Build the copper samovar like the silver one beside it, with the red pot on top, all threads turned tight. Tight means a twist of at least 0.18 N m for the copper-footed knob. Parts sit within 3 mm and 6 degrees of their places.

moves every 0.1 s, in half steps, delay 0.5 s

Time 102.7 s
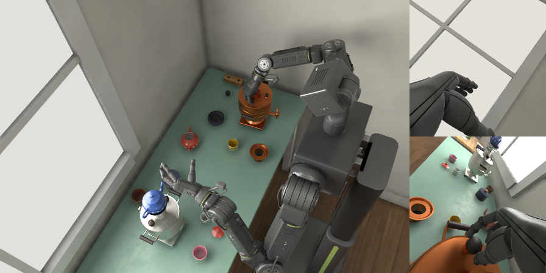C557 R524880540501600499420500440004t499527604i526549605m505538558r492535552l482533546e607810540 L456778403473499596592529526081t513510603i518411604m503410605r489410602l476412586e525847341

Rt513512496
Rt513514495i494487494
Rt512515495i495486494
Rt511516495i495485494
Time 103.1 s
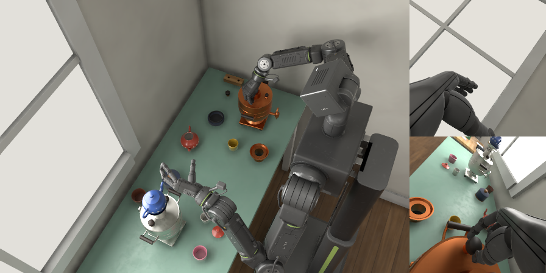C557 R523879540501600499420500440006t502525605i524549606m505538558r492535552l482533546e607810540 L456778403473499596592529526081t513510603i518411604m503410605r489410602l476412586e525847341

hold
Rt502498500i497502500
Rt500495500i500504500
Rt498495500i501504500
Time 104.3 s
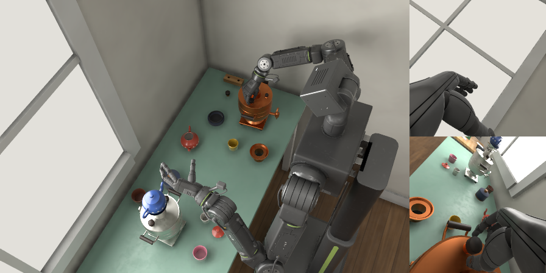C557 R524880540501600499420500440016t502519605i523556606m505538558r492535552l482533546e607810540 L456778404473499596592529526081t513510603i518411604m503410605r489410602l476412586e525847341

hold
Rt513509498i493488495
Rt512511497
Rt513512496i493488494
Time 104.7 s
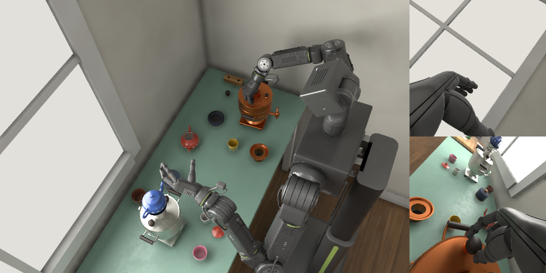C557 R524879540501600499420500440004t499527604i526548605m505538558r492535552l482533546e607810540 L456778403473499596592529526081t513510603i518411604m503410605r489410602l476412586e525847341

Ri494487494
Rt512515495
Rt511516495i495485494
Rt510516495
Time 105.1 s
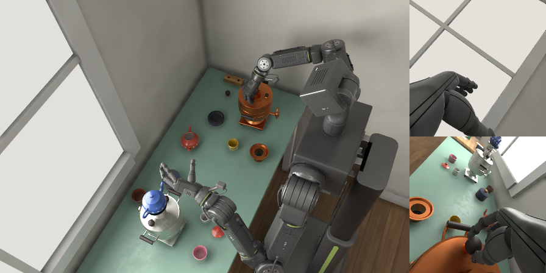C557 R523879540501600499420500440008t503524605i522551606m505538558r492535552l482533546e607810540 L456778403473499596592529526081t513510603i518411604m503410605r489410602l476412586e525847341

Rt503499500i496501500
Rt501496500i498503500
Rt500495500i500504500
Rt497497499i503503499
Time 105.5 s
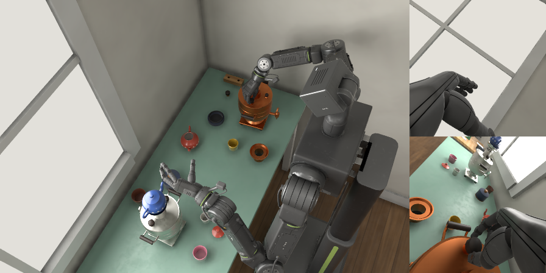C557 R523880540501600499420500440012t509522604i516554606m505538558r492535552l482533546e607810540 L456778403473499596592529526081t513510603i518411604m503410605r489410602l476412586e525847341

Rt491500499i509500499
Rt487505500i513496500
Rt486507500i512493500
Rt493508500i506492500
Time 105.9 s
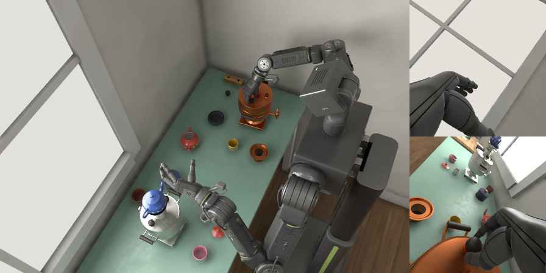C557 R524879540501600499420500440017t512518605i512557606m505538558r492535552l482533546e607810540 L456778403473499596592529526081t513510603i518411604m503410605r489410602l476412586e525847341

Rt503512499i498489498
Rt511515499i492485496
Rt513515498i492485495
Rt513509499i493488496
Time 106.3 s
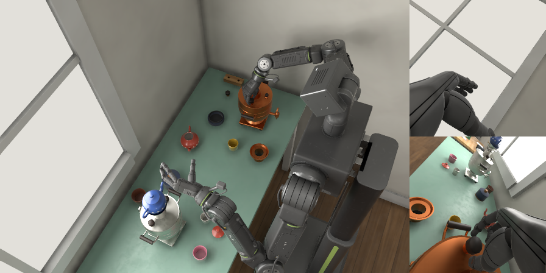C557 R524880540501600499420500440014t499520604i525555606m505538558r492535552l482533546e607810540 L456778404473499596592529526081t513510603i518411604m503410605r489410602l476412586e525847341

Rt514509499
R501500497t514509498i493488494
Rt514511497i493488494
Rt514512496
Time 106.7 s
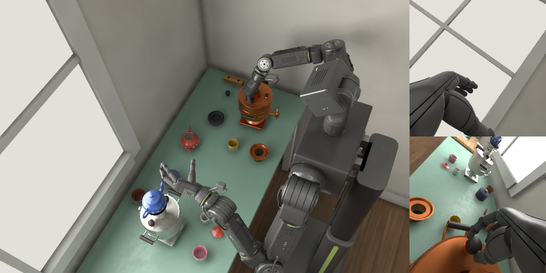C557 R524879540501600499420500440003t499527604i525549605m505538558r492535552l482533546e607810540 L456778403473499596592529526081t513510603i518411604m503410605r489410602l476412586e525847341

Rt513514495i493487494
Rt512515495
Rt511516495
Ri500484495
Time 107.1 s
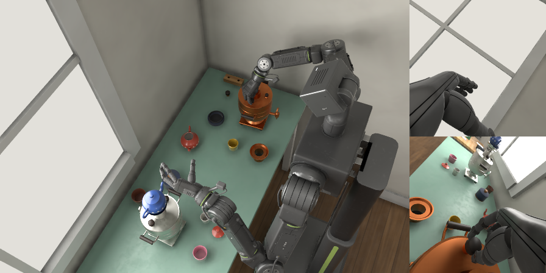C557 R523879540501600499420500440008t503524604i523550606m505538558r492535552l482533546e607810540 L456778403473499596592529526081t513510603i518411604m503410605r489410602l476412586e525847341

Rt502498500i499502500
Rt500495500i499505500
Rt498495500i501504500
Rt493498500i506501500
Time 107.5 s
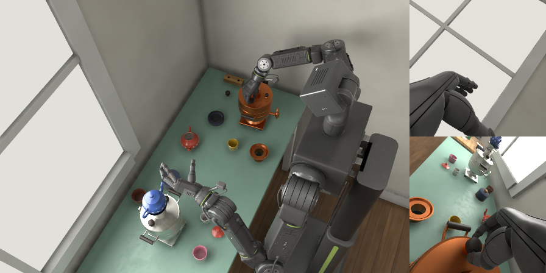C557 R523880540501600499420500440012t510521604i514554606m505538558r492535552l482533546e607810540 L456778403473499596592529526081t513510603i518411604m503410605r489410602l476412586e525847341

Rt488502500i511497500
Rt486507500i513494500
Rt491508499i509493499
Rt500511499i502490498
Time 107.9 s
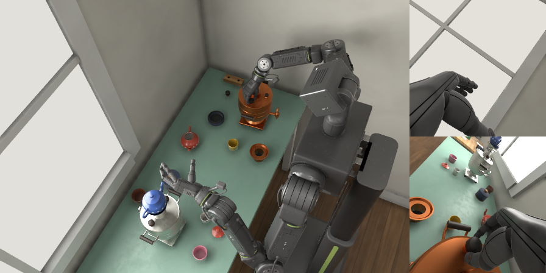C557 R524880540501600499420500440018t512518604i513558606m505538558r492535552l482533546e607810540 L456778403473499596592529526081t513510603i518411604m503410605r489410602l476412586e525847341

Rt508514499i494486497
Rt512515498i491484495
Rt513509499i492488496
Rt513509499i493489495
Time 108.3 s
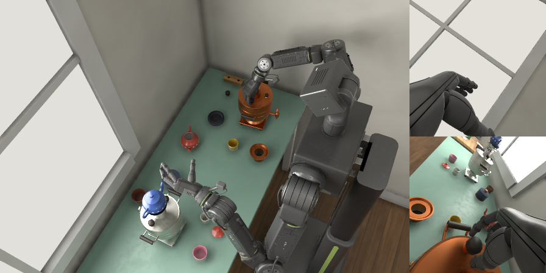C557 R524880540501600499420500440012t497522605i527553606m505538558r492535552l482533546e607810540 L456778404473499596592529526081t513510603i518411604m503410605r489410602l476412586e525847341

Rt514510499
Rt514512497i494488494
Ri494488494
Rt513514495
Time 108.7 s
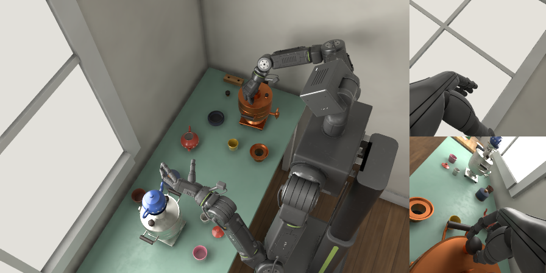C557 R524880540501600499420500440004t499527604i525548605m505538558r492535552l482533546e607810540 L456778403473499596592529526081t513510603i518411604m503410605r489410602l476412586e525847341

Rt512515495i494486494
Rt511516495
Rt510516495
Rt503499500i498501500
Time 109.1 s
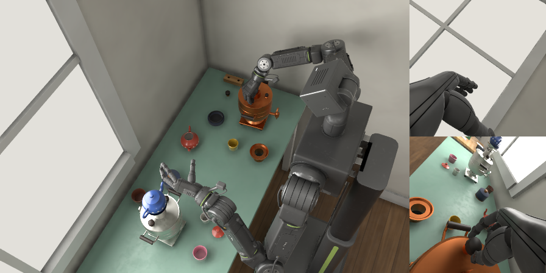C557 R523880540501600499420500440009t504523605i521551606m505538558r492535552l482533546e607810540 L456778403473499596592529526081t513510603i518411604m503410605r489410602l476412586e525847341

Rt501496499i499504500
Rt499495500i500504500
Rt495497500i504502500
Rt490501500i510499500
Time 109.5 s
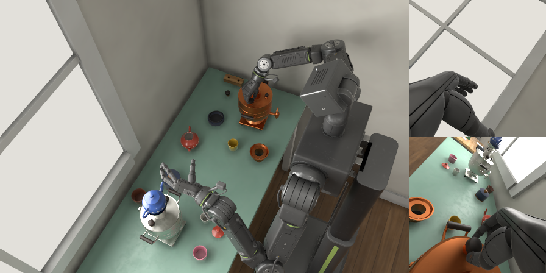C557 R523880540501600499420500440013t511521605i513554605m505538558r492535552l482533546e607810540 L456778403473499596592529526081t513510603i518411604m503410605r489410602l476412586e525847341

Rt486506500i513495500
Rt488508500i512493500
Rt496509500i505492499
Rt506512499i497488497
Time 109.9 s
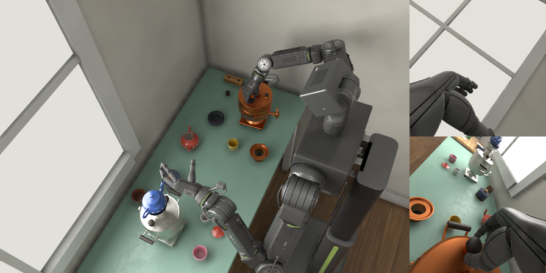C557 R524880540501600499420500440019t511517604i514558605m505538558r492535552l482533546e607810540 L456778403473499596592529526081t513510603i518411604m503410605r489410602l476412586e525847341

Rt512515498i491485495
Rt514510499
hold
Rt513509498
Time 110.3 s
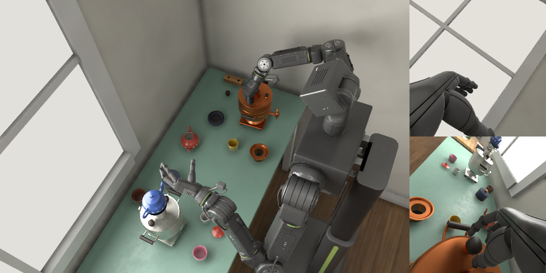C557 R524880540501600499420500440009t497523605i528552606m505538558r492535552l482533546e607810540 L456778404473499596592529526081t513510603i518411604m503410605r489410602l476412586e525847341

Rt513511498i493488495
Rt513512496i493488494
Rt513513496i493487494
Rt513515495i495486494
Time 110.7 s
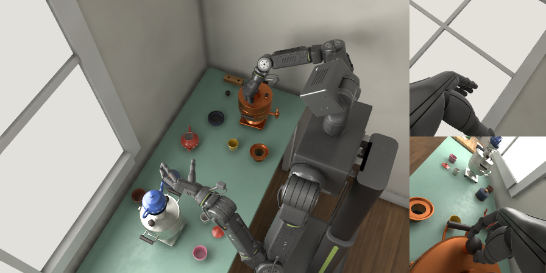C557 R524880540501600499420500440005t501526605i524549605m505538558r492535552l482533546e607810540 L456778404473499596592529526081t513510603i518411604m503410605r489410602l476412586e525847341

Ri496485494
Rt510517495
Rt503500500i496501500
Rt501497499i498503500
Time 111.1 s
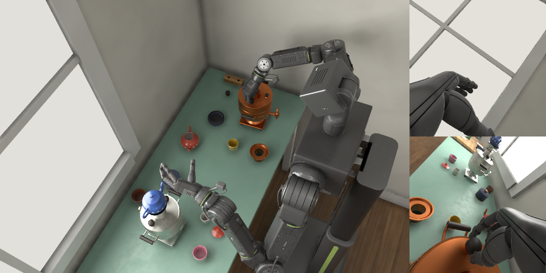C557 R523880540501600499420500440010t505522605i520552606m505538558r492535552l482533546e607810540 L456778403473499596592529526081t513510603i518411604m503410605r489410602l476412586e525847341

Rt501495499i499505500
Rt498497499i502503499
Rt492499500i507500500
Rt487504500i512496500
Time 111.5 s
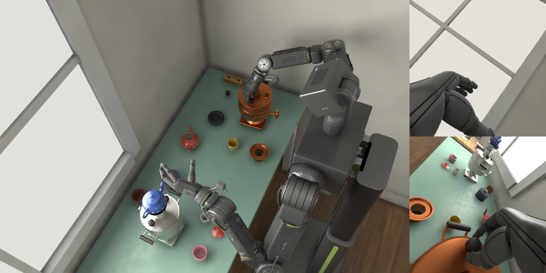C557 R523880540501600499420500440013t511520605i514554606m505538558r492535552l482533546e607810539 L456778403473499596592529526081t513510603i518411604m503410605r489410602l476412586e525847341

Rt486507500i513493500
Rt492508500i508492500
Rt502511500i500490498
Rt510514499i493486496
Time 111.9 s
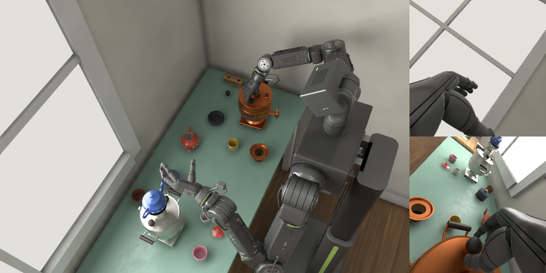C557 R524880540501600499420500440019t509517604i515558605m505538558r492535552l482533546e607810540 L456778404473499596592529526081t513510603i518411604m503410605r489410602l476412586e525847341

Rt513515498i491485495
Rt514509499i493489496
Rt513509499
Rt513509498i493488495
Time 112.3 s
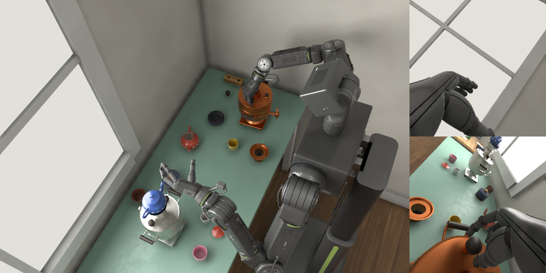C557 R524880540501600499420500440007t497525604i527550605m505538558r492535552l482533546e607810540 L456778403473499596592529526081t513510603i518411604m503410605r489410602l476412586e525847341

Rt513511497i493488494
Rt513513496i493488494
Rt513514496i494487494
Rt512516495
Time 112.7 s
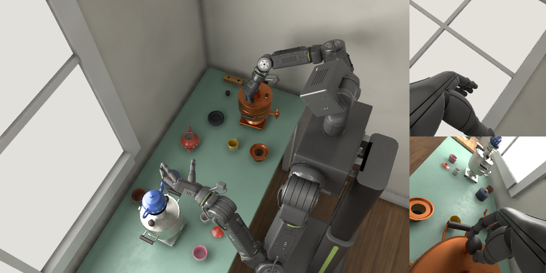C557 R524880540501600499420500440005t501525605i524549606m505538558r492535552l482533546e607810540 L456778403473499596592529526081t513510603i518411604m503410605r489410602l476412586e525847341

Ri497485494
hold
Rt502498499i498502499
Rt500495499i499504500
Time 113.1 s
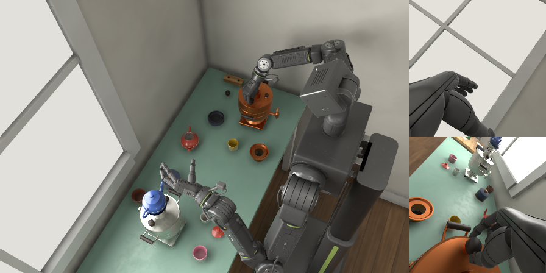C557 R523880540501600499420500440011t506522605i518553606m505538558r492535552l482533546e607810540 L456778403473499596592529526081t513510603i518411604m503410605r489410602l476412586e525847341

Rt499495499i501504500
Rt494498500i505502500
Rt489502500i511498500
Rt486506500i513494500
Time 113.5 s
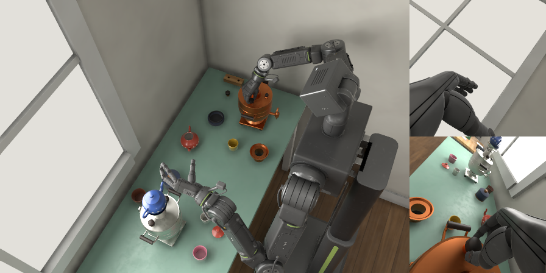C557 R523880540501600499420500440013t512521605i513555605m505538558r492535552l482533546e607810540 L456778403473499596592529526081t513510603i518411604m503410605r489410602l476412586e525847341

Rt489508500i510493500
Rt497510500i503491499
Rt506513499i495487497
Rt512515498i491484495
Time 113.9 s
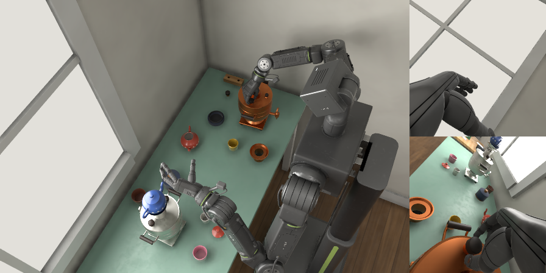C557 R524880540501600499420500440019t507517604i518558605m505538558r492535552l482533546e607810540 L456778404473499596592529526081t513510603i518411604m503410605r489410602l476412586e525847341

Rt514509499i493488496
Ri493489495
Rt514509499
Rt513511497i492488494
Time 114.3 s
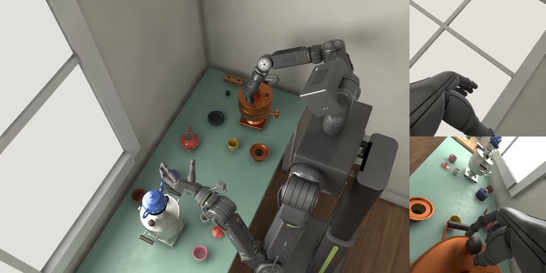C557 R524880540501600499420500440004t498527604i526549605m505538558r492535552l482533546e607810540 L456778404473499596592529526081t513510603i518411604m503410605r489410602l476412586e525847341

Rt513512496i493488494
Rt513513496
R502500499t512515495i496486494
Rt511516495
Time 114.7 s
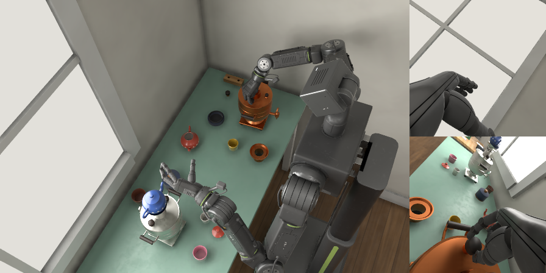C557 R523880540501600499420500440006t501525604i524549605m505538558r492535552l482533546e607810540 L456778403473499596592529526081t513510603i518411604m503410605r489410602l476412586e525847341

Ri497485495
Rt503499500i496501500
Rt502496500i498504500
Rt500495500i500504500
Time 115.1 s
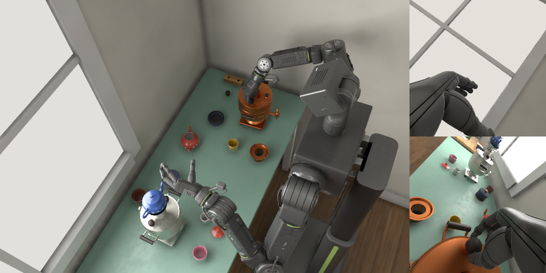C557 R523880540501600499420500440011t507522604i518553605m505538558r492535552l482533546e607810540 L456778403473499596592529526081t513510603i518411604m503410605r489410602l476412586e525847341

Rt497497500i504503500
Rt491500500i509500500
Rt487505500i513496500
Rt487507500i512493500
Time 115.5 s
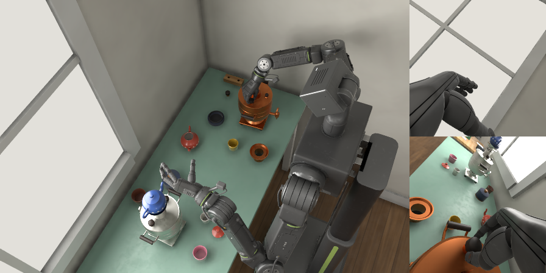C557 R524880540501600499420500440015t511519604i512556606m505538558r492535552l482533546e607810539 L456778403473499596592529526081t513510603i518411604m503410605r489410602l476412586e525847341

Rt494509499i506492499
Rt503512499i498488498
Rt511515498i492485495
Rt512514498i491485495
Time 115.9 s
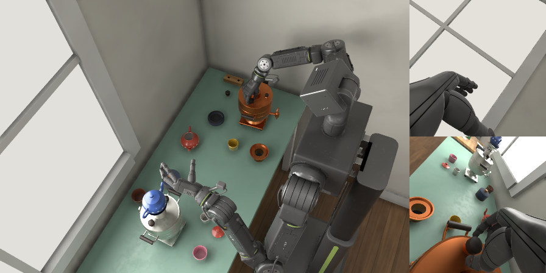C557 R524880540501600499420500440018t504518605i521558606m505538558r492535552l482533546e607810539 L456778404473499596592529526081t513510603i518411604m503410605r489410602l476412586e525847341

Rt513509499i493489495
Rt513509499
Rt514510498i494488495
Rt514511497
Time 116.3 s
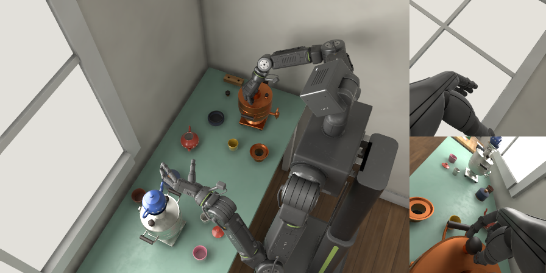C557 R524880540501600499420500440004t499527604i526548605m505538558r492535552l482533546e607810539 L456778404473499596592529526081t513510603i518411604m503410605r489410602l476412586e525847341

Rt514512496i493487494
Rt513514495i494487494
Rt512515495
Ri497485494
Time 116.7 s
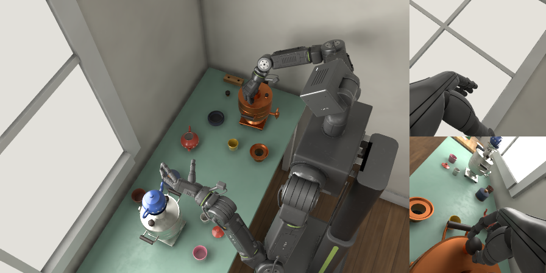C557 R523880540501600499420500440006t501525604i524550605m505538558r492535552l482533546e607810539 L456778403473499596592529526081t513510603i518411604m503410605r489410602l476412586e525847341

Rt509517495
Rt503498500i497502500
Rt501495500i499505500
Rt498496500i501504500
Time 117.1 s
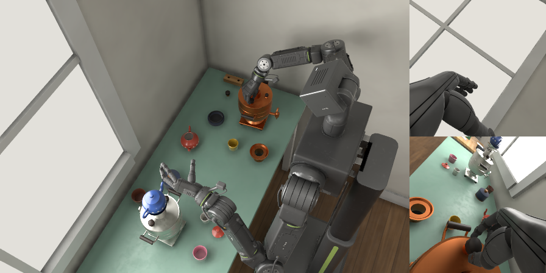C557 R523880540501600499420500440012t508521604i517553606m505538558r492535552l482533546e607810539 L456778403473499596592529526081t513510603i518411604m503410605r489410602l476412586e525847341

Rt493498500i506501500
Rt488502500i512497500
Rt486506500i513494500
Rt491508500i509493500
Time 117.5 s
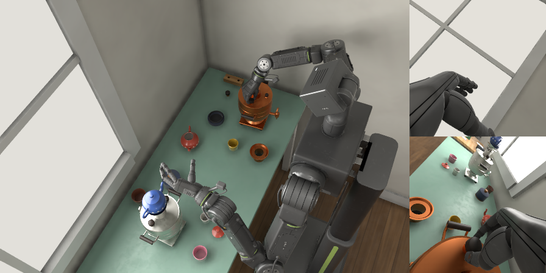C557 R523880540501600499420500440016t512519604i513557606m505538558r492535552l482533546e607810539 L456778403473499596592529526081t513510603i518411604m503410605r489410602l476412586e525847341

Rt499511500i501491499
Rt508514499i494486497
Rt512515497i491484494
Rt514509499i493488496
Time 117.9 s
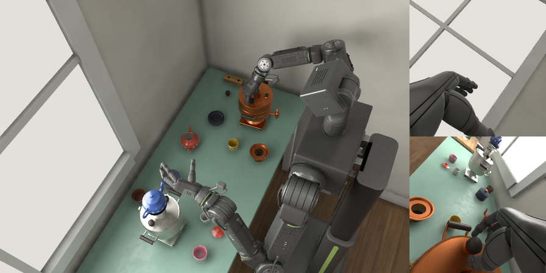C557 R524880540501600499420500440016t501519605i524556606m505538558r492535552l482533546e607810539 L456778404473499596592529526081t513510603i518411604m503410605r489410602l476412586e525847341

Ri493489495
Rt513510498
Rt513511497i493488494
Rt513513496
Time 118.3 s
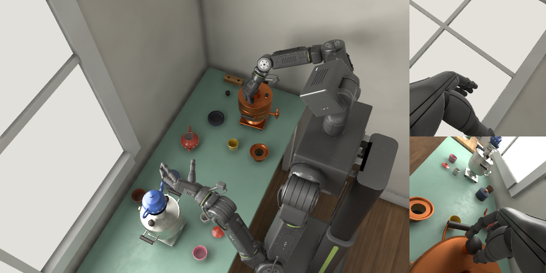C557 R524880540501600499420500440004t499527604i525548606m505538558r492535552l482533546e607810539 L456778404473499596592529526081t513510603i518411604m503410605r489410602l476412586e525847341

Rt513514496i494487494
Rt512515495
Rt511516495
Ri499484494
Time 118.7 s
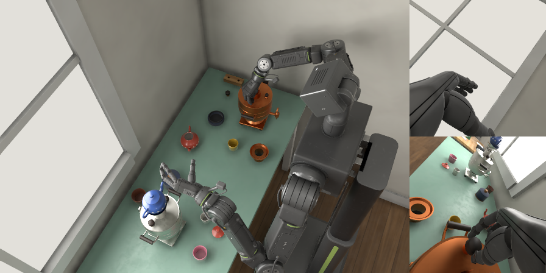C557 R523880540501600499420500440008t502524605i522551606m505538558r492535552l482533546e607810539 L456778403473499596592529526081t513510603i518411604m503410605r489410602l476412586e525847341

Rt503499500i497501500
Rt502496500i498504500
Rt500495499i499504499
Rt496497499i504502499
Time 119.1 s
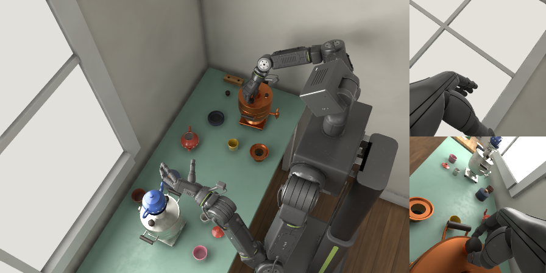C557 R523880540501600499420500440012t509521605i516554606m505538558r492535552l482533546e607810539 L456778403473499596592529526081t513510603i518411604m503410605r489410602l476412586e525847341

Rt490501500i509499500
Rt486505500i513495500
Rt487507500i511493500
Rt495509500i505492500
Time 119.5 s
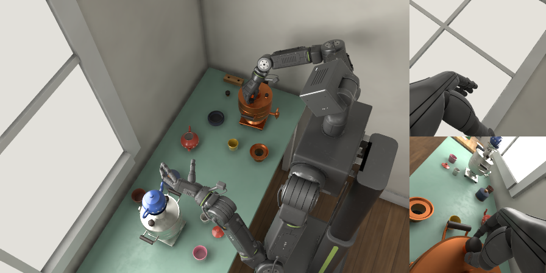C557 R524880540501600499420500440017t512518604i513558606m505538558r492535552l482533546e607810539 L456778403473499596592529526081t513510603i518411604m503410605r489410602l476412586e525847341

Rt505513500i497488498
Rt512516498i492485495
Rt514510499
Rt514509499i493489496
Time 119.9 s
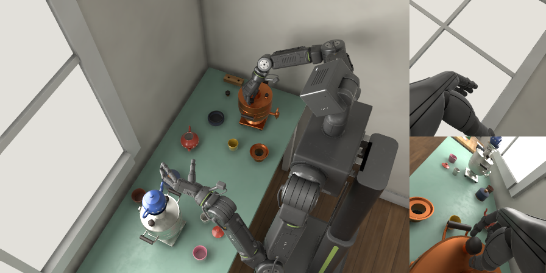C557 R524880540501600499420500440013t498520604i526554605m505538558r492535552l482533546e607810539 L456778404473499596592529526081t513510603i518411604m503410605r489410602l476412586e525847341

Rt514509498i493489495
Ri493488495
Rt513512496i493488494
Rt513513496i493487494
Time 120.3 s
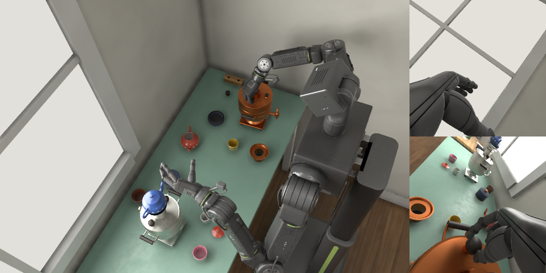C557 R524880540501600499420500440003t499527604i526548605m505538558r492535552l482533546e607810539 L456778404473499596592529526081t513510603i518411604m503410605r489410602l476412586e525847341

Rt513514495
Rt512516495i495486494
hold
Rt504500500i496501500
